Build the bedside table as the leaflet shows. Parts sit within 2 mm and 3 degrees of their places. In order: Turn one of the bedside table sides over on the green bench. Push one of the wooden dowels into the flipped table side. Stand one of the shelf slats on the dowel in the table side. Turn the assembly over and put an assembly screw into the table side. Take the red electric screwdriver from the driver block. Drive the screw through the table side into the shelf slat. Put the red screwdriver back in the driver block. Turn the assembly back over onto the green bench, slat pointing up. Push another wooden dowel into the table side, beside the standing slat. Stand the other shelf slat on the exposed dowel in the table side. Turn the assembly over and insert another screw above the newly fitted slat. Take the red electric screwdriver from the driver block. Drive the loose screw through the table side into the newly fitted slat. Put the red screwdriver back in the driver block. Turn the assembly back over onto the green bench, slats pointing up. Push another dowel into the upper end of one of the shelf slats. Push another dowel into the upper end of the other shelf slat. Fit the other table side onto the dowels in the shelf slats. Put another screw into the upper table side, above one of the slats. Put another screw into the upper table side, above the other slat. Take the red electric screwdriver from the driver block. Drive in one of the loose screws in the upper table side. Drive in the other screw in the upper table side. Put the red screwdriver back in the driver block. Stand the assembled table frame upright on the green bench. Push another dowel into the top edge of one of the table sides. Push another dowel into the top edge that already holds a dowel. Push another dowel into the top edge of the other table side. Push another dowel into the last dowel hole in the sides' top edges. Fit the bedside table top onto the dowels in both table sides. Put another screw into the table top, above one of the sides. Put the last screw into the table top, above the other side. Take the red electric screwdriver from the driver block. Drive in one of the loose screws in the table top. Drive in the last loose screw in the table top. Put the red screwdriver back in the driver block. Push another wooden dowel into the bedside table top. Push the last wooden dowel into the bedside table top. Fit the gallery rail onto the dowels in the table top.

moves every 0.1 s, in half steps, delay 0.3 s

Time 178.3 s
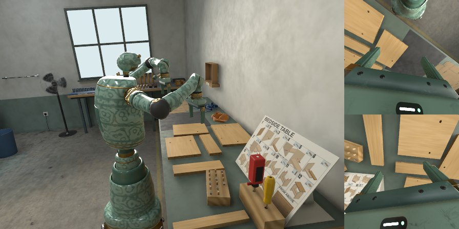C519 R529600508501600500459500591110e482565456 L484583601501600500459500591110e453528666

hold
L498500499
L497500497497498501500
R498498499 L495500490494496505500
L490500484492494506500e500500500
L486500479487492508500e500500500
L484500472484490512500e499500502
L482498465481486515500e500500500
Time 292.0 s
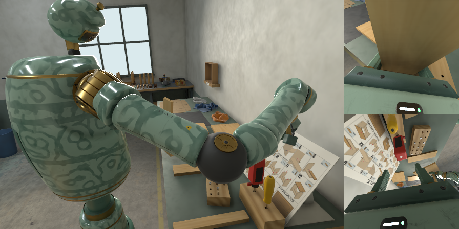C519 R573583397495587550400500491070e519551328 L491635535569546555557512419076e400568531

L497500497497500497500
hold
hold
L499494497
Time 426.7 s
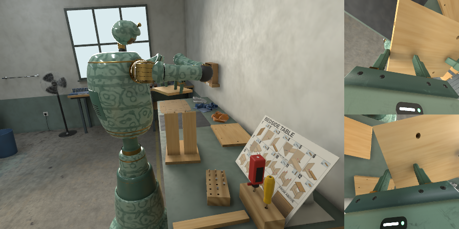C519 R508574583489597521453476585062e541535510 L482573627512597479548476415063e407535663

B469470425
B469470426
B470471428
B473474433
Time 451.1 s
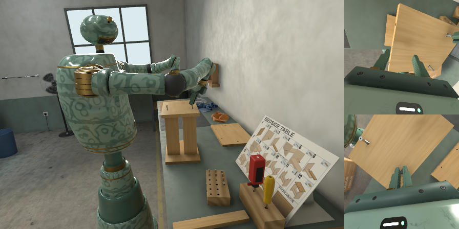C519 R522575506468590528564499577022e499534432 L504575547504596472499472404060e456537615

R501476498
R503462490501498498500
R522476457500490485500
R542502421501484475540
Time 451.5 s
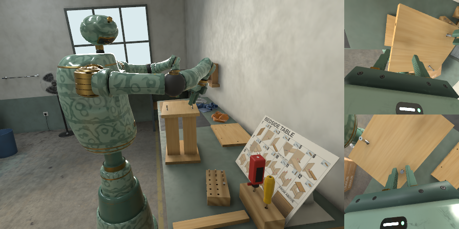C519 R522575506467590528564499577022e499533432 L504575547504596472499472404060e456537615

R551524398503480471540
R552534393501478469536e485538422
R550534394499478468500
R547534395497478468500
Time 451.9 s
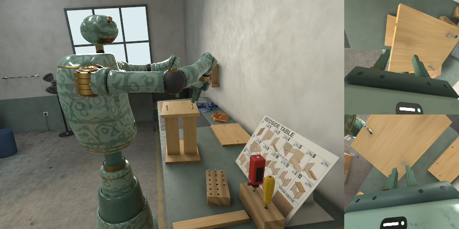C519 R529572495477594527557491582050e498533420 L504575547504596472499472404060e456537615

R545532395495478469500
R544532392493480469500
R542532392493480469500
R541530389491480470500
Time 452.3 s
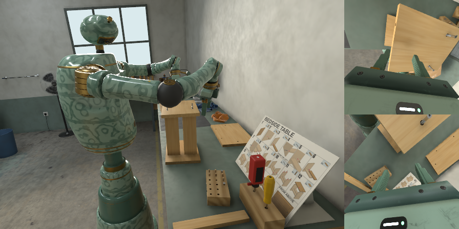C519 R538578474494597524541480589070e494539408 L504575547504596472499472404060e456537615

R538528390488482471500
R537528390487482469500
R535526387484482470500
R535526387484482470500
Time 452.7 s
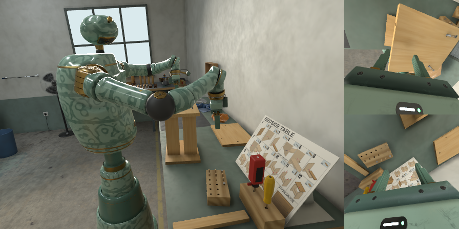C519 R549586447515597518519479596070e484546390 L504575547504596472499472404060e456537615

R535526387482482469500
R532526391482484471500
R527524408484486476500
R522522429487490481500
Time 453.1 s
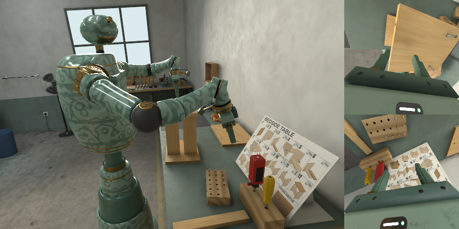C519 R557592423535593511502487599070e474550379 L504574547504596472499472404060e456537615

R514512462493494489500
R504502489497498495500
hold
hold
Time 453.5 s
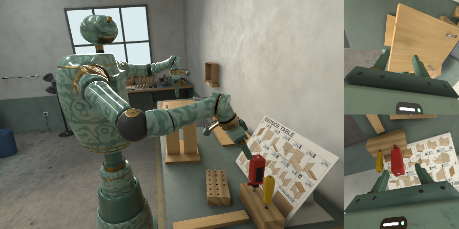C519 R563597404549587505492499600070e469551375 L504574546504596472499472404060e456537615

R499500502
hold
hold
R499500504
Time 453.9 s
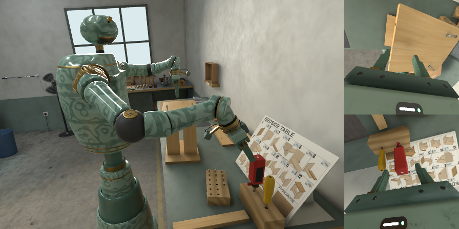C519 R563597404550587505491500600070e468551375 L504574547504596472499472404060e456537615

hold
hold
R500498500
hold
hold
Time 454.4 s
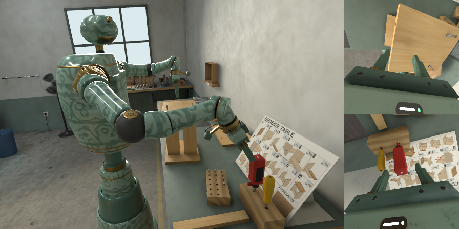C519 R563597404550587505491500600070e468552375 L504575547504596472499472404060e456537615

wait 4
R511516499
R526534498
R536552499
R539560502501500498500
R537560501
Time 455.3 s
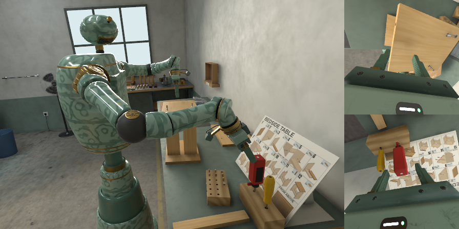C519 R566601404550587505491500600070e470553377 L504574547504596472499472404060e456537615

R531552501
R520538502
R512524502
R506512500
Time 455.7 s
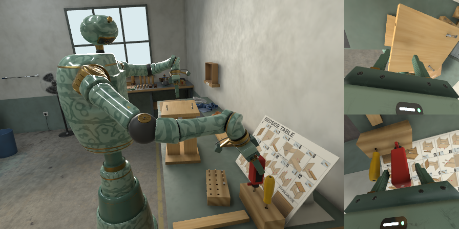C519 R574614404550586505491499600070e476559386 L504575547504596472499472404060e456537615

hold
hold
R498498499500502500460
R498498499500500500460
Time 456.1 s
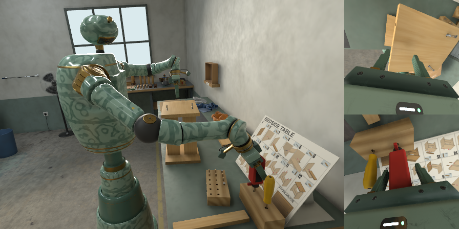C519 R576617404550586505491499600070e478560389 L504574547504596472499472404060e456537615

R500498500500500500460
R500500500500500500460
hold
hold
hold
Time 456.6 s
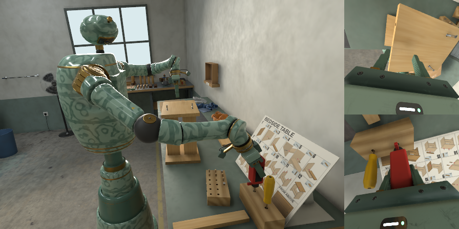C519 R576617404550586505492499600042e478560389 L504575547504596472499472404060e456537615

hold
hold
hold
R501498498
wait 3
R498480499 L511498512510498488500
R498460499 L526498523518494474500
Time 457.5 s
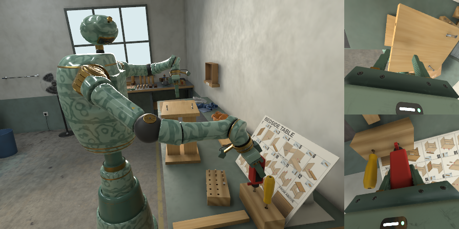C519 R576617404550586505491499600042e478560389 L504575547504596472499472404060e456537615

R500438500 L535498534526492462500
R500424500 L541496542531490453500
R497416501 L546494546533490448500
R493414508500498500500 L546492546533490448490
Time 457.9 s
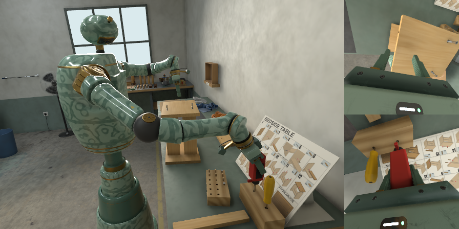C519 R576610404550586505492499600042e477557387 L510574551521596484499484401060e455537616

R478420537499488502500 L544490545533490448500
R458428568501476504500 L542488547533492448500
R446434586500470506500 L538486547533494448500
R441436588500468506500 L534486546533496448500
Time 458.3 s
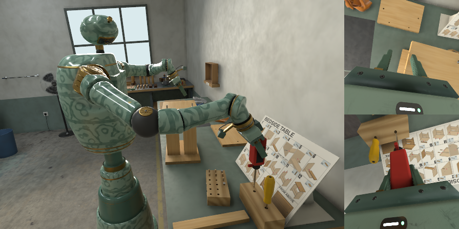C519 R574593407550587506488500599042e477551383 L520573561557582510505509401050e453539617

R439440588501468504500 L528484544532500445500
R437440587501470504500 L523484541532504445500
R435440587501470504500 L514484536532510445500
R435440589499470502500 L509484530531514447500
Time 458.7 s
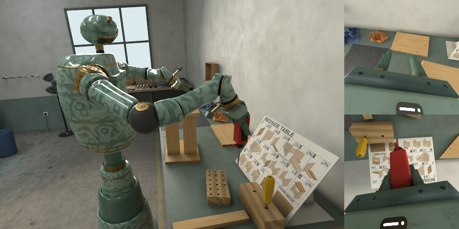C519 R562580426544588517466499594042e477547381 L528570571582549528515528405050e448545619

R433440586500470500500 L502488521531518449500
R432440584500470500500 L496492513532524451500
R430440583499470502500 L491498503533528454500
R430442583500470500500 L487502494533532456500
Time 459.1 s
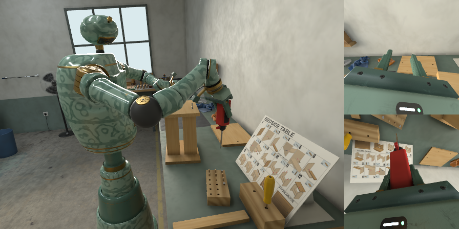C519 R548567444539589525447499585042e479542382 L530567577596507526521542412050e439548622

R429442580499472497500 L484508484532536460500
R426442582499472497500 L482510478533538462500
R424442581498472499500 L479512474534542465500e502496501
R425444579500472500500 L475512473535544469500
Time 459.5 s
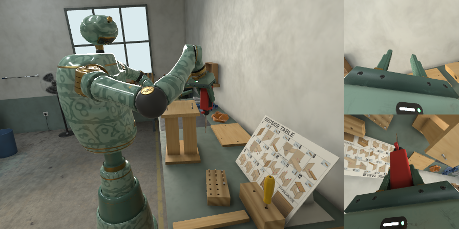C519 R535556459534589531432500573042e482538385 L528567577597476505518555418050e434549624

R423446579501472498500 L474514471536544473500
R421448580501474498500 L474518471535546475500
R422454582503474499500 L472518470536548478500
R421462586504474499500 L471518472536548480500
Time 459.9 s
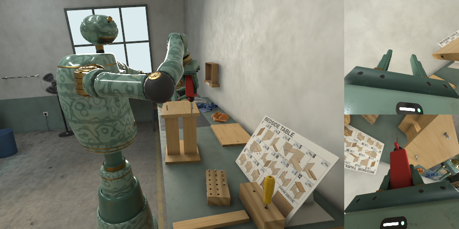C519 R517543478528589537417503556042e490527395 L523571571582456463508573433050e434548624

R421466586506476502500e524476570 L470518474537546482500
R421470584506478502500 L469520473536548484500
R431476573506482502500 L468520475538548487500
R447482557506486502500 L469520478538548487500
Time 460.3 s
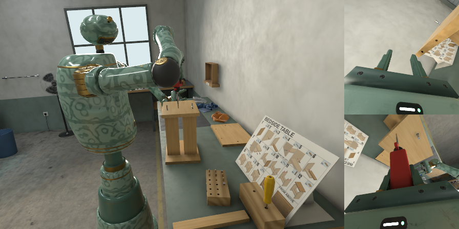C519 R501535497521588543408502540042e495518408 L517575565556461427500588453050e437547623

R470490530 L469522480538548487500e542476486
L470522482537546489500
L475518486533540489500
L480514490526532491500
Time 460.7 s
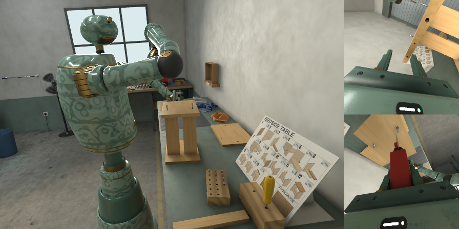C519 R490532509516587547405500531042e497515418 L511580561526479406497597477050e442545622

L487506496514518496500
L494502498
hold
R498496499
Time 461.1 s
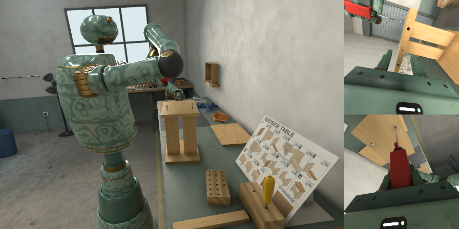C519 R489532509515586548405500530042e497515419 L506584558499500400500600500050e450540618

hold
hold
L498498499
L499496497
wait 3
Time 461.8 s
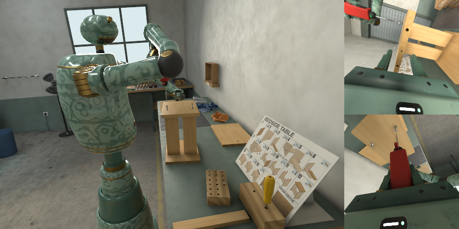C519 R489531509515586548405500530042e497515419 L506584558498500400500600500050e450540618

hold
hold
R498496499
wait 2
R498498499 L498502480501498498500
L496504459
L496502446501498498500
L499500443
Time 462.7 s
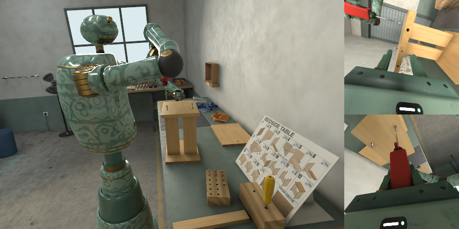C519 R489531509515586548405500530042e497514419 L506584558499500400500600500050e450540618

L498500451
L499500464
L498498480
L498498493
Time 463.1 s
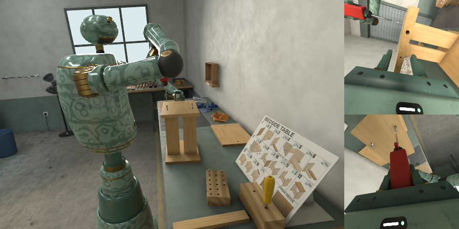C519 R489531509515586548405500530042e497514419 L506584546500500400501600500050e452540617

hold
L500498500500500500460
L500498500500500500460
L500500500500500500462
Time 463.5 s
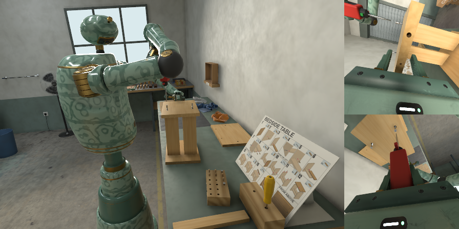C519 R489531509515586548405500530042e497514419 L506585543500500400501600500050e452540617

hold
hold
hold
hold
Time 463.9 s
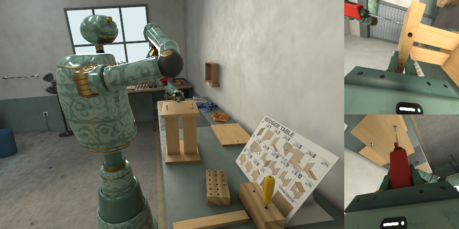C519 R489531509515586548405500530042e497514419 L506584543500500400502600500018e453540617

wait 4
R500510494
R499522491
R500520494
R500512500
R499508504
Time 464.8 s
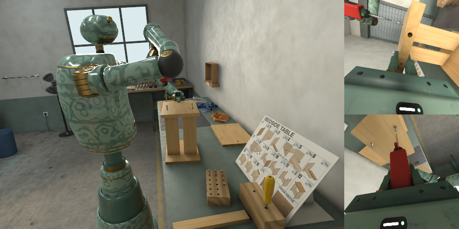C519 R489533508515586548405500530042e497517418 L506584543500500400502600500018e453540617

R501506504
R501508503e503516505
R500512500
R498508499 L498502499
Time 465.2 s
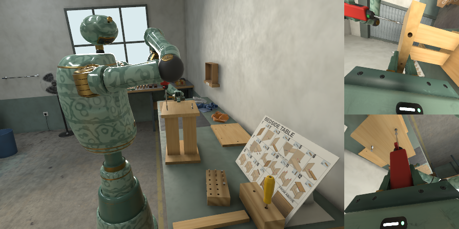C519 R489536508515586548405500530042e498518418 L506584543500500400502600500018e453540617

R498508499
R500510500
hold
R502510501
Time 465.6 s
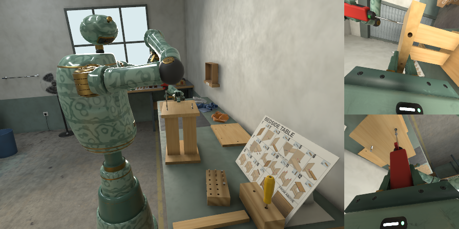C519 R489537509516586548405500530042e498520419 L506584543500500400502600500018e453540617

R502512501
hold
hold
hold
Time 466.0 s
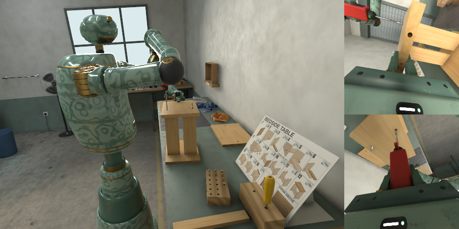C519 R489538509515586548405500530042e498520419 L506584543500500400502600500018e453540617

hold
hold
hold
hold
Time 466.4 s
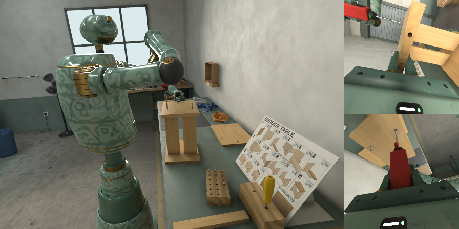C519 R489538508515586548404500530042e498521419 L506584543500500400502600500018e453540617

R499506502500502500500
hold
R500506500
R502506501
